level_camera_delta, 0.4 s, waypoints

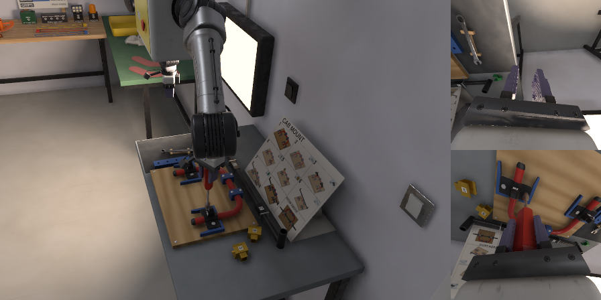R -11 787 941, 0 100 0, -76 1 65, 29. L -218 786 1530, 0 100 -1, -9 1 100, 28. Base. Camera 993, 3 58 81, 100 -6 0

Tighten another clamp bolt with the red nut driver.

R501512500500500500471 L500500500 B500500500
